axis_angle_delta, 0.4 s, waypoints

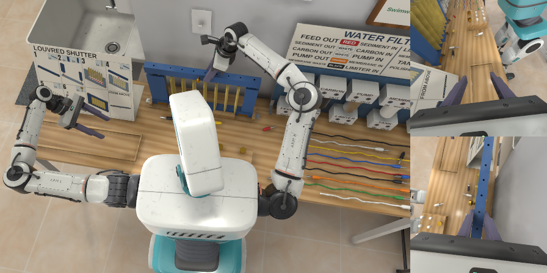R 543 1 1045, 4 34 -94, 99 -11 0, 28. L 358 406 913, -6 -66 -75, -100 9 0, 70. Base. Camera -210 -33 2106, 42 2 -91, 6 -100 0

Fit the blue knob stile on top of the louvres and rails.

right position: -0.1 0.1 -0.9; rotation: 1.00 -0.03 0.06 0.1; gripper: 1.6
left position: 0.0 0.0 0.0
base: 0.0 0.0 0.0
